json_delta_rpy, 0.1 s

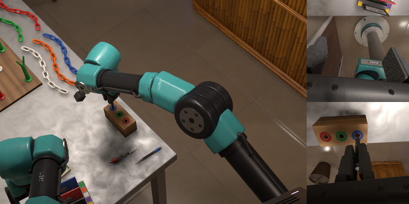R 775 -10 123, 0 0 -100, 95 31 0, 8. L 505 312 293, 0 0 -100, 0 -100 0, 94. Camera -98 264 1460, 49 -24 -84, -50 -87 -4

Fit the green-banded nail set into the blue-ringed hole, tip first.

{"right": {"position": {"x": 0.0, "y": -0.1, "z": -5.0}, "grip": 0.00}}
